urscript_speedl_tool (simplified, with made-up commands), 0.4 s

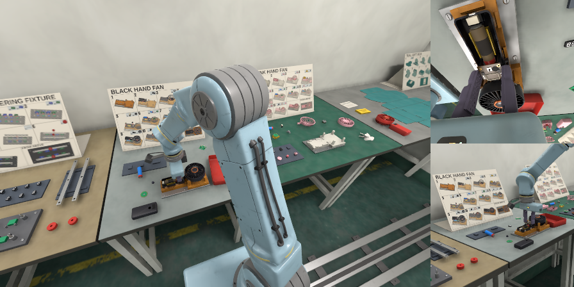R -149 524 426, 1 100 0, -31 0 95, 31. Base. Camera 584, 0 66 75, 100 0 0

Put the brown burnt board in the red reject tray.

speedl(in_tool([-0.069, -0.002, -0.134, 0.00, 0.00, 0.00]), a=5)
rq_move(166)
set_base([0.000, 0.000, 0.000])
